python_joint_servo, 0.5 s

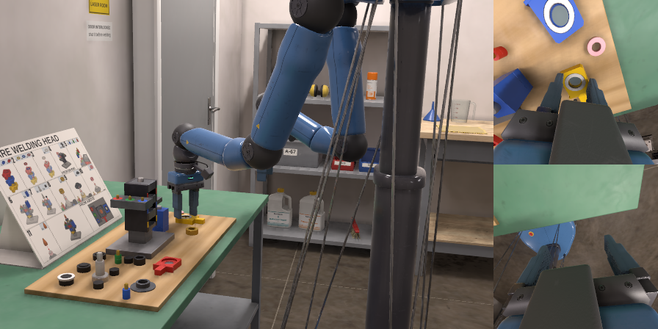R joints 27 -17 129 0 -112 -27, 292 -325 970, 0 0 -100, 0 -100 0, 94. L joints -35 19 75 0 -94 -2, 468 -58 899, 0 0 -100, -60 -80 0, 42. Torso joints 801. Base. Camera -88 1485 1395, 23 -95 -21, -97 -24 3
right.servo_j([0.476, -0.296, 2.254, 0.001, -1.954, -0.476])
right.gripper.move(0.094)
left.servo_j([-0.614, 0.336, 1.311, -0.001, -1.646, -0.035])
left.gripper.move(0.042)
torso.move(0.801)
base.move(0.000, 0.000, 0.000)

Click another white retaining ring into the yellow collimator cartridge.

left.servo_j([-0.614, 0.337, 1.326, -0.001, -1.662, -0.036])
left.gripper.move(0.000)
